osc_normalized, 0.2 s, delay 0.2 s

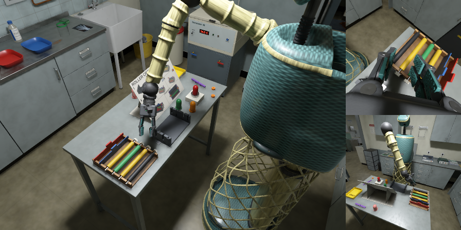R 603 252 171, -19 61 -77, 96 28 -1, 44. Base. Camera 134 951 1105, 30 -65 -70, -91 -42 0

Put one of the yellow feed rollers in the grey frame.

[0.028, 0.216, -0.060, 0.050, -0.001, -0.192, 0.31, 0.000, 0.000, 0.000]
